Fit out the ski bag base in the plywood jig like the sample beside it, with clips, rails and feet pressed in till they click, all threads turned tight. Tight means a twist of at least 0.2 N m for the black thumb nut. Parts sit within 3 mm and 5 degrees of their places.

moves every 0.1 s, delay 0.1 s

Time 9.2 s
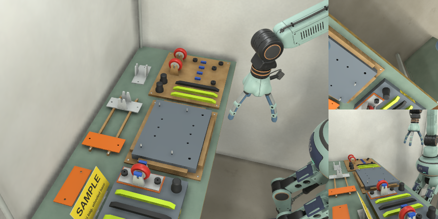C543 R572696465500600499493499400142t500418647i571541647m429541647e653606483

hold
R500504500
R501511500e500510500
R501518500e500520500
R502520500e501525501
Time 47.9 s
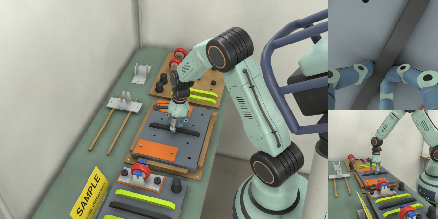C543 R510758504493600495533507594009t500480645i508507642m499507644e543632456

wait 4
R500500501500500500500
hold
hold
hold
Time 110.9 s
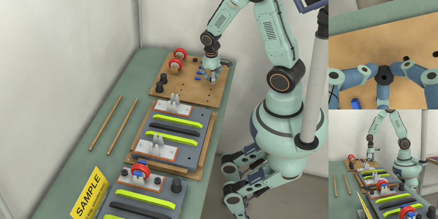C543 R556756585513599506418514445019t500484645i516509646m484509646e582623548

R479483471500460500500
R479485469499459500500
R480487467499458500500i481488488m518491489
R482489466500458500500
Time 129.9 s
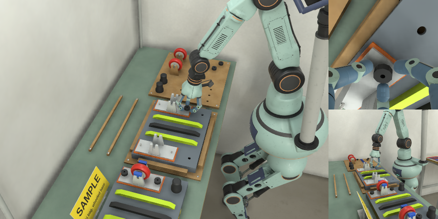C543 R524754531487599504500504400032t500476647i521512646m479512647e582621529

R500500500508443498500
R500500500508444498500
R500500500508444498500
R500500500506453498500
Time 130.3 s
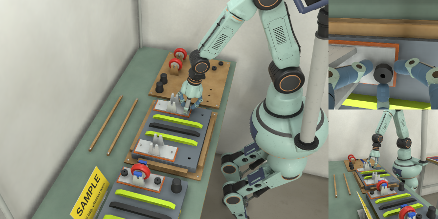C543 R524754531487599504576513437032t500476647i521512646m479512647e582621529

R500500500505464499500
R500500501503480500500
hold
R500500500
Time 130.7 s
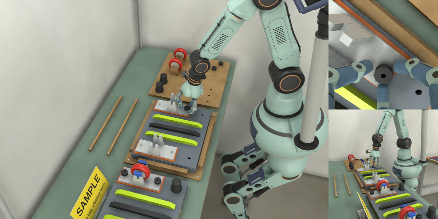C543 R524754531486599504598514486032t500476647i521512646m479512647e583621529

hold
Rt500506500i497498500m505498500
hold
Rt500506500i497498501m505497500
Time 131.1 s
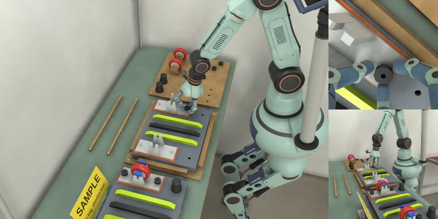C543 R524754531486599504598515487028t500479647i519512646m481511647e583621529

Rt500501500i496498501m505497500
Ri496497500m501499499
Ri495497499
Rt500508497i492496496m509495496
Rt500513494i487493492m515491492
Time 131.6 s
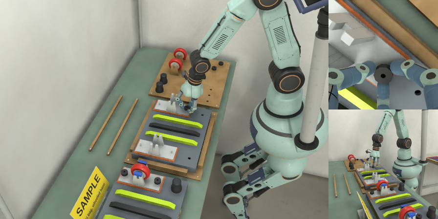C543 R524754531486599504598515487023t500480647i516509647m483509647e583621529

R500500500500502500500t500514494i486492492m517491492
R500499500498516500500m516491492
R500499500495533501500
R500500500493546502500
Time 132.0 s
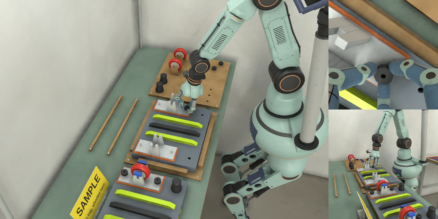C543 R524754531486599504594514470020t500482647i516508646m485510647e582621529

R500499500493553503500t500513494i484494492m515489491
R500499500493555502500t500515493i481493490m517487489
R500500500492556502500t500516492i479492489m519486488
R500500500492557503500t500517492i479492488m520485487
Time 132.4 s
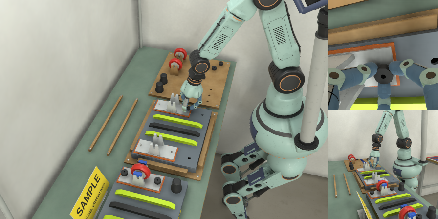C543 R524754531486599504543509410019t500483647i516508646m485510647e582621529

R500499499492557503500
R500499499492556503500t500516492
R500500500492556503500
R500500500492556503500m521484485
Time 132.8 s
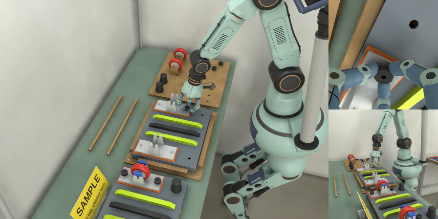C543 R524754531486599504461498408019t500484646i515508646m485510647e582621529

R499499500492558503500
R499499500492558503500
R499499500492557503500
R499499500491557503500t500514493i478492488m521483485
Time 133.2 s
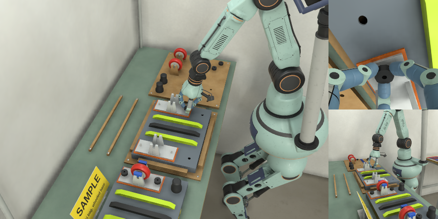C543 R524754531486599505405488471019t500484646i516509646m485510647e582621529

R499500500492557504500
R499499501492557504500
R499499501492557503500
R499500501492558503500
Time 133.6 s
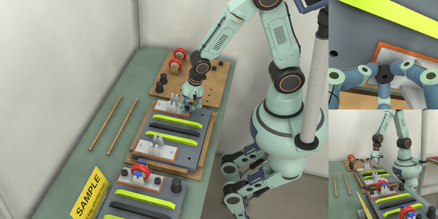C543 R524754530486599504417486554019t500484645i516509647m485510647e583621529

R499500501492557503500
R499499501492556503500
R499499501493557503500t500514494i477493487m520483486
R499500501493556503500
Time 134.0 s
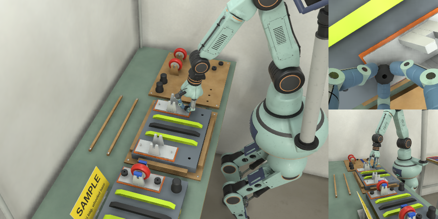C543 R524754530487599504488494599019t500483646i516509647m485509647e582621529

R500500501493557504500
R500499501492558504500t500515493i479490487m522488486
R500499500492555503500
R500500500494548502500i481488488m523491487
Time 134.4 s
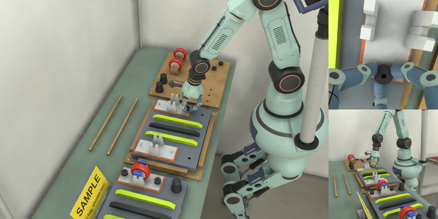C543 R524754531486599504566507575019t500483646i513512647m484505646e582621529

R500499500496537502500
R500499500497521501500i481488488m523492487
Rt500513494i484490490m520493489
Rt500511495i487491492m517495492
